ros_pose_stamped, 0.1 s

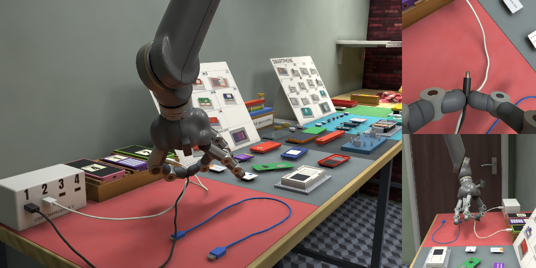R 590 20 888, 25 -47 -85, -65 -73 22, 1, tips 0 -16 159, 30 95 176, 0 8 162, -30 102 173. Camera 52 652 1161, 61 -76 -22, -78 -62 1
pose: {position: {x: 0.5898, y: 0.0197, z: 0.8883}, orientation: {x: 0.907, y: -0.317, z: 0.202, w: 0.189}}
gripper: {position: 0.0013}
thumb: {thumb_x: 0.0000, thumb_y: -0.0162, thumb_z: 0.1592}
index: {index_x: 0.0303, index_y: 0.0950, index_z: 0.1764}
middle: {middle_x: 0.0000, middle_y: 0.0083, middle_z: 0.1617}
ring: {ring_x: -0.0303, ring_y: 0.1018, ring_z: 0.1732}

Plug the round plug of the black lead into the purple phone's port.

pose: {position: {x: 0.6141, y: 0.0133, z: 0.8872}, orientation: {x: 0.943, y: -0.173, z: 0.227, w: 0.171}}
gripper: {position: 0.0000}
thumb: {thumb_x: 0.0000, thumb_y: 0.0018, thumb_z: 0.1471}
index: {index_x: 0.0303, index_y: 0.0954, index_z: 0.1764}
middle: {middle_x: 0.0000, middle_y: -0.0180, middle_z: 0.1423}
ring: {ring_x: -0.0303, ring_y: 0.0980, ring_z: 0.1748}
